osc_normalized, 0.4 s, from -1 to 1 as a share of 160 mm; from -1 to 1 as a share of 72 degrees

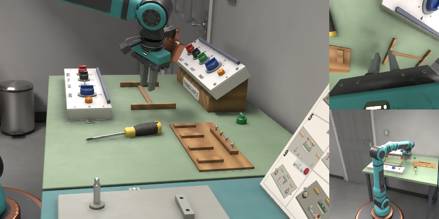R 592 42 97, -10 27 -96, -78 57 24, 23. Base. Camera 774 -1249 448, -10 95 -31, 99 11 4

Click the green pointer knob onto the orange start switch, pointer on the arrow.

[0.685, -0.012, -0.043, 0.116, -0.082, 0.297, 0.58, 0.000, 0.000, 0.000]
